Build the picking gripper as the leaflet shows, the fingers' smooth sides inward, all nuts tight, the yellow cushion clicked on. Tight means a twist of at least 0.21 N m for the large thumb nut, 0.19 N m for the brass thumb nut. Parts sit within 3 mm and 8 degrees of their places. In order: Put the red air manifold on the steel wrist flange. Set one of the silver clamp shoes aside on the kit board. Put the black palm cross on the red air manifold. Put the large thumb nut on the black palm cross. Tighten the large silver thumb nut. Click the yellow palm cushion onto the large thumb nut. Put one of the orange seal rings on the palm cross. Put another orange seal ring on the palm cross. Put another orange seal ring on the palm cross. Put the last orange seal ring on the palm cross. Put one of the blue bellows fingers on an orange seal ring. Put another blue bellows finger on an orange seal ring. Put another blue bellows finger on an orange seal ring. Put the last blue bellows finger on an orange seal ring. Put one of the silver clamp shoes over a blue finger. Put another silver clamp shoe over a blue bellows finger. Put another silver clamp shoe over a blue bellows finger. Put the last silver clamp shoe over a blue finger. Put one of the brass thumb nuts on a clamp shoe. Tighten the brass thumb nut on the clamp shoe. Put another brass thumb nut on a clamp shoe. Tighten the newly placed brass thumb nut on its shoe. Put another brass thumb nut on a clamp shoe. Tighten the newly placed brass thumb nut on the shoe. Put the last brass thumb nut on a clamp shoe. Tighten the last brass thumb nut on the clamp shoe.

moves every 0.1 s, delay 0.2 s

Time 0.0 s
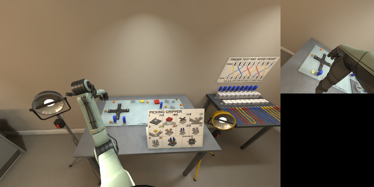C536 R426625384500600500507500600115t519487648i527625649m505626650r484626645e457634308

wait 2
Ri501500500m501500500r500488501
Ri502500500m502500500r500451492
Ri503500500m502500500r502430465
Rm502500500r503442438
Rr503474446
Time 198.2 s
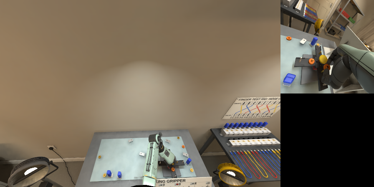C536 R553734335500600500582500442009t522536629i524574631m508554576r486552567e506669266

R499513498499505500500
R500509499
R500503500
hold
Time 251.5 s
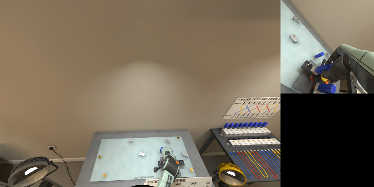C536 R552724335528596502498498600010t520535648i521574650m508554576r487552567e494672232

Rt500499500i500501500
hold
Rt500499500
Rt500499500i500501500
Rt500497500i499503500
Rt501493500i499509499m500500502r500498504
Rt500492500i499509499m500499509r500499506
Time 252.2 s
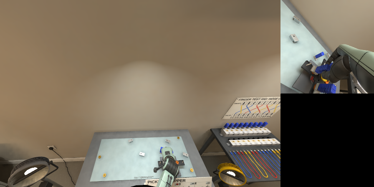C536 R552725334527596502498498600013t519533649i521577651m508554576r487552567e494672232

Rt500496500i499506500m500500507r500499506
Rm500500507r500499506
Rm500500503r500498505
R500498500i500499500m500500503r500498505
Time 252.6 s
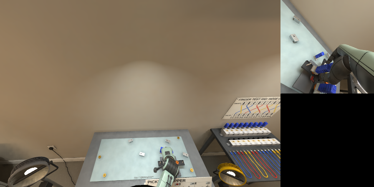C536 R552725334527596502498498600024t519526649i519586650m508553583r487551573e494672232

R500490500m500500503
R500482502500501501500
R500478509500504503500m500500502
R500478518500507505500m500500502
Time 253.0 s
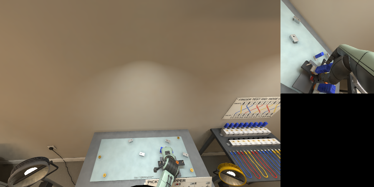C536 R552723334528596502498498600024t519526649i519587650m508553587r487548579e494672232

R499485529500510508500
R499494536500513510500
R499502538500514510500
R498509537501514510500
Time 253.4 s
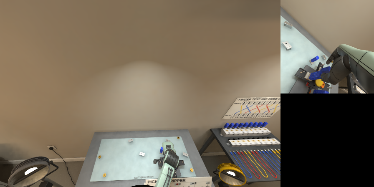C536 R552714342520598500508498600024t519526649i519586650m508552589r487548579e499672239

R498520534502513509500
R499530528503511507500
R499535518502507505500
R499535508502503502500
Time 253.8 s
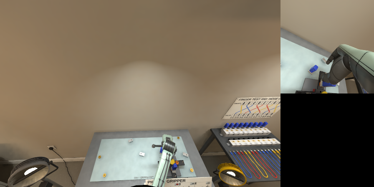C536 R551719358505600498529501596024t519526649i519586650m508552589r487548579e505672252

R499529502
R500520499501500500500
R500510499
hold
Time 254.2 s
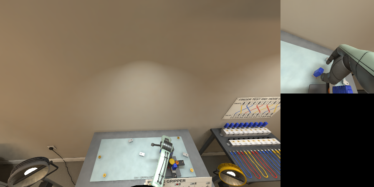C536 R550733363500600499536501593024t519526649i519586650m508552589r487548579e507671256

hold
hold
hold
R500506499
